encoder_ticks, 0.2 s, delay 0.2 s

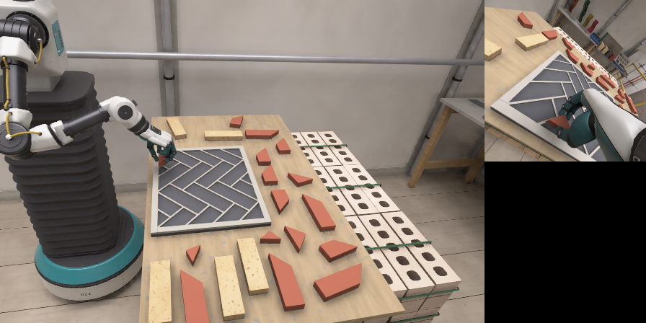R joints -6 46 122 34 -71 23, 423 -367 966, 1 0 -100, 100 1 1, 18, tips 15 29 124, 24 62 125, 5 62 125, -10 43 56, -22 42 51. Torso joints 424. Base. Camera 461 -1330 1616, 21 80 -57, 98 -20 8
1980,2570,3432,2430,1240,2306,18,15,29,124,24,62,125,5,62,125,-10,43,56,-22,42,51,424,0,0,2048

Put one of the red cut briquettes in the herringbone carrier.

1972,2538,3405,2406,1259,2284,4,17,49,118,22,51,121,6,53,121,-10,43,56,-21,42,51,424,0,0,2048
